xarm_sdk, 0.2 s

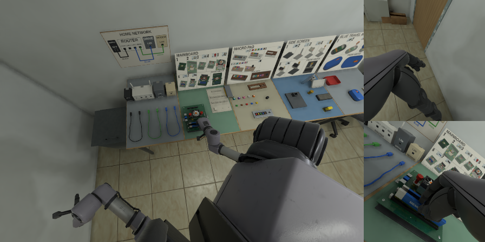R 270 -364 62, 21 -9 -97, 74 -63 21, 0, tips 15 39 123, 21 54 125, 5 53 125, -12 43 55, -28 40 51. L 501 404 216, 75 17 -65, 52 -75 41, 96, tips 15 12 123, 26 -105 124, 5 -106 125, -16 -106 122, -40 -102 103. Base. Camera 193 -45 925, 21 -29 -93, -81 -59 0
right.set_servo_cartesian([270.4, -363.6, 62.4, 167.6, -3.8, 50.4])
right.set_gripper_position(2)
right.move_thumb(14.9, 38.6, 123.4)
right.move_index(21.1, 54.4, 124.8)
right.move_middle(5.0, 53.1, 124.6)
right.move_ring(-11.8, 42.7, 55.5)
right.move_little(-27.8, 40.3, 50.6)
left.set_servo_cartesian([500.7, 403.7, 215.7, 147.8, -40.3, 57.0])
left.set_gripper_position(850)
left.move_thumb(15.0, 12.0, 123.1)
left.move_index(25.9, -105.4, 124.4)
left.move_middle(5.0, -106.2, 125.3)
left.move_ring(-16.1, -106.3, 121.7)
left.move_little(-39.7, -102.0, 103.2)
base.move(0.0, 0.0, 0.0)

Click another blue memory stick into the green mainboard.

right.set_servo_cartesian([269.3, -362.7, 69.5, 165.8, -2.9, 47.0])
right.set_gripper_position(0)
right.move_thumb(21.6, 81.5, 96.4)
right.move_index(19.1, 30.1, 111.7)
right.move_middle(5.0, 32.8, 112.4)
right.move_ring(-11.7, 42.7, 55.4)
right.move_little(-27.4, 39.6, 51.2)
left.set_servo_cartesian([500.5, 403.9, 215.6, 147.8, -40.3, 57.0])
